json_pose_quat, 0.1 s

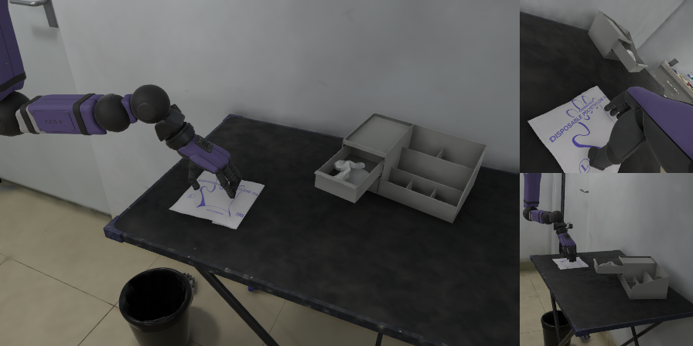R 368 123 795, -1 0 -100, 95 32 -1, 70, tips 15 5 122, 21 90 123, 4 90 123, -13 91 119, -28 91 104. Base. Camera 766 -516 1352, -34 75 -57, 91 41 0
{"arm": {"position": [0.368, 0.123, 0.795], "rotation": [0.007, -0.584, -0.812, 0.002], "gripper": 0.070, "thumb": [0.015, 0.005, 0.122], "index": [0.021, 0.090, 0.123], "middle": [0.004, 0.090, 0.123], "ring": [-0.013, 0.091, 0.119], "little": [-0.028, 0.091, 0.104]}, "base": [0.000, 0.000, 0.000]}

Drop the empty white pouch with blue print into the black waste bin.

{"arm": {"position": [0.368, 0.123, 0.785], "middle": [0.004, 0.091, 0.123], "little": [-0.028, 0.091, 0.103]}}
